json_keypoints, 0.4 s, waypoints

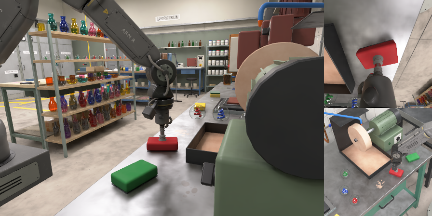R 339 -381 25, 0 -1 -100, -28 96 0, 0. Camera -194 -606 257, 90 38 -23, 38 -92 -2
{"arm": {"points": [338.5, -380.6, 144.8, 341.3, -390.8, 24.9, 335.7, -371.6, 24.8]}}

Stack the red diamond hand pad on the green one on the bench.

{"arm": {"points": [334.3, -381.3, 194.1, 337.4, -391.3, 74.2, 331.2, -372.3, 74.1]}}
